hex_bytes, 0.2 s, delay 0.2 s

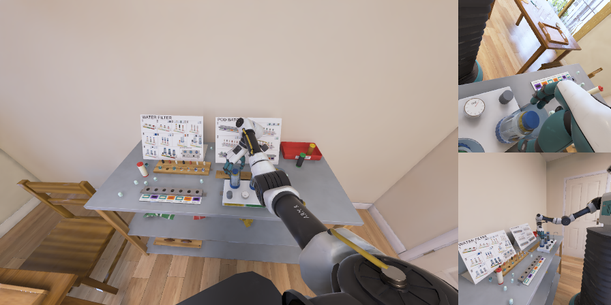R 31 570 534, -1 100 0, -85 -1 -53, 61, tips 15 9 125, 24 84 125, 6 85 126, -10 41 66, -22 39 59. Base. Head -22 40. Camera 723, 0 65 76, 100 0 0

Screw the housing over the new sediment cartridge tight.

8067FC7FF8008008005D6800800800800800800800800800800800800800800800800800800800800
